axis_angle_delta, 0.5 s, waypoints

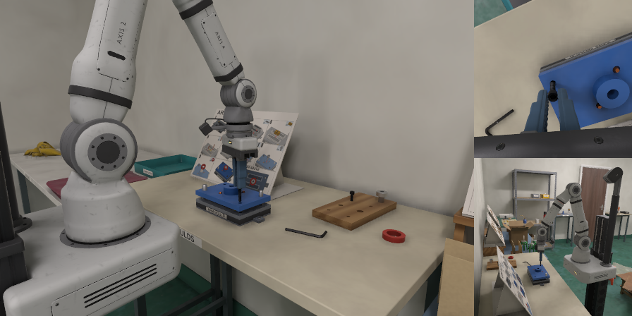R 388 -53 110, 0 0 -100, 36 93 0, 12. Camera -190 -587 344, 71 67 -21, 68 -73 -2

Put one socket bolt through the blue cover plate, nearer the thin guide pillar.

position: 0.0 0.0 -0.5; rotation: 0.70 -0.70 -0.13 0.5; gripper: 0.7
